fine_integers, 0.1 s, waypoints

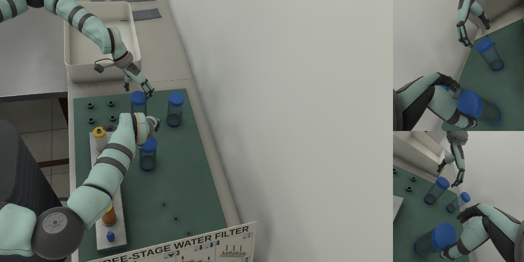R 547 -9 191, 0 0 -100, 63 78 0, 66, tips 13 0 105, 17 78 106, 4 78 106. L 543 186 180, 0 0 -100, -82 57 0, 66, tips 13 0 104, 18 -78 105, 4 -79 105. Base. Camera 462 -525 985, 25 53 -81, 96 -24 14
54728,-910,19140,-10506,-29575,-58,6590,1295,-1,10457,1743,7850,10568,360,7848,10554,54320,18639,17954,14593,-27792,46,6565,1272,-28,10423,1778,-7849,10524,354,-7857,10531,0,0,0

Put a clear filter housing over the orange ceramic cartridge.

54770,-912,18119,-10566,-29551,-62,6588,1300,41,10456,1739,7815,10565,364,7807,10554,54302,18611,17966,14593,-27791,49,6618,1279,45,10463,1780,-7929,10528,353,-7852,10530,-3,-43,-2
